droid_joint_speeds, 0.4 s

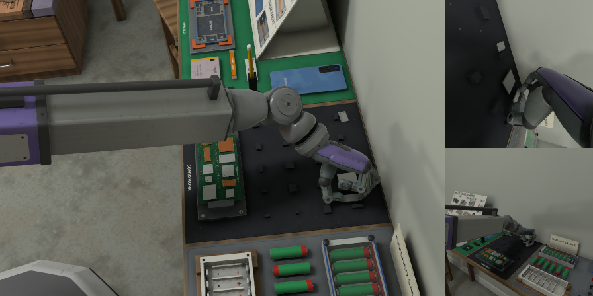R joints 2 73 265 -55 -47 28, 851 -163 11, -11 -61 -79, 97 -22 3, 9, tips 18 26 104, 18 68 105, 7 33 79, -8 30 71, -17 31 63. Torso joints 698. Base. Camera 553 -608 908, 10 58 -81, 95 -30 -10

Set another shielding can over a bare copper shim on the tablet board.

[0.02, 0.03, -0.142, 0.24, 0.44, -0.55, 0.94, -0.002, -0.001, 0.000, 0.000, 0.000, 0.000, 0.000, 0.003, 0.000, 0.000, 0.001, -0.001, 0.000, 0.000, 0.000, 0.000, 0.000, 0.000, 0.000]
